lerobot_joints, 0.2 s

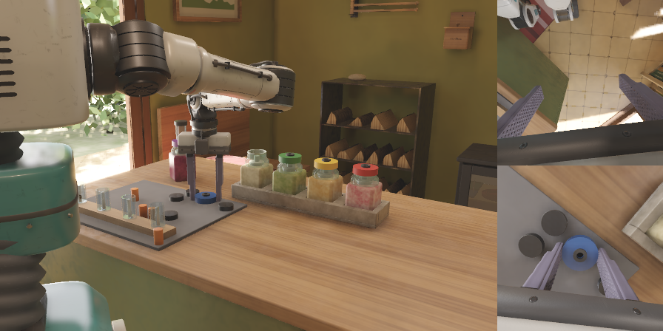R joints 60 65 -69 82 -102 81 42, 473 -451 22, 1 0 -100, -43 -90 0, 57. L joints -28 134 53 127 129 -79 63, 316 197 289, 0 0 -100, 0 100 0, 128. Torso joints 385. Base. Camera -701 -144 439, 91 -33 -27, -34 -94 0
{"right_j1.pos": 59.5, "right_j2.pos": 64.8, "right_j3.pos": -69.2, "right_j4.pos": 82.4, "right_j5.pos": -101.7, "right_j6.pos": 81.1, "right_j7.pos": 41.6, "right_grip.pos": 44, "left_j1.pos": -28.2, "left_j2.pos": 133.6, "left_j3.pos": 52.8, "left_j4.pos": 127.1, "left_j5.pos": 129.1, "left_j6.pos": -79.2, "left_j7.pos": 63.0, "left_grip.pos": 100, "t1.pos": 384.6, "forward.pos": 0.0, "left.pos": 0.0, "turn_left.pos": 0.0}

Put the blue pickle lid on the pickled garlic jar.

{"right_j1.pos": 61.0, "right_j2.pos": 65.6, "right_j3.pos": -68.6, "right_j4.pos": 83.6, "right_j5.pos": -101.1, "right_j6.pos": 83.1, "right_j7.pos": 38.6, "right_grip.pos": 40, "left_j1.pos": -28.1, "left_j2.pos": 133.5, "left_j3.pos": 52.8, "left_j4.pos": 127.1, "left_j5.pos": 129.0, "left_j6.pos": -79.2, "left_j7.pos": 63.0, "left_grip.pos": 100, "t1.pos": 384.6, "forward.pos": 0.0, "left.pos": 0.0, "turn_left.pos": 0.0}
